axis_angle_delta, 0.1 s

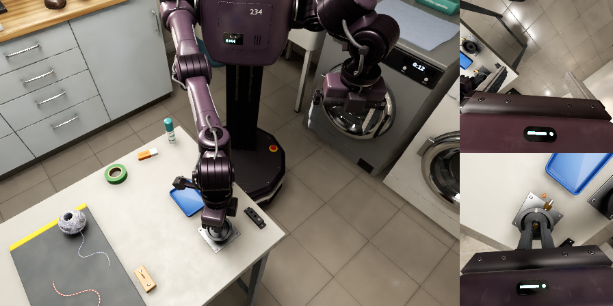R 712 -13 40, 7 2 -100, -99 11 -6, 14. L 545 242 261, 0 0 -100, 0 100 0, 110. Camera 1044 45 763, -61 -6 -79, -10 99 0

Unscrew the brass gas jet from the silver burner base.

right position: 0.0 0.0 0.0; rotation: 0.07 0.03 -1.00 26.6
left position: 0.0 0.0 0.0
